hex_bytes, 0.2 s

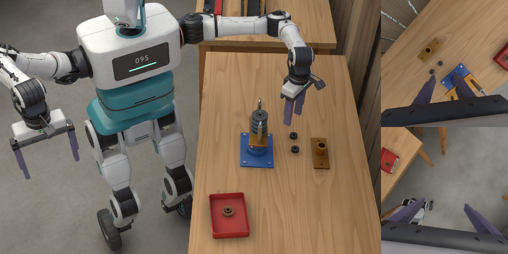R -404 1108 983, 0 100 0, -89 0 -45, 128. L 325 1298 1358, 0 100 0, -64 0 -77, 58. Camera 2301, -2 70 71, 100 2 0

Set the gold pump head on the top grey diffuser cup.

8008008008008008000009906E89338028007308CB
